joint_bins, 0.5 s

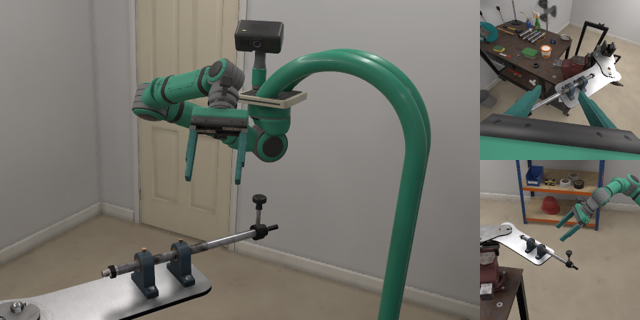R joints -43 109 -64 110 -98 75 50, -79 643 1341, -27 69 -67, 93 36 -1, 96. Camera -532 1476 1694, 40 -86 -31, -90 -44 5

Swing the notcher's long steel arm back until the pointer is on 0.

95 132 106 107 87 167 189 183
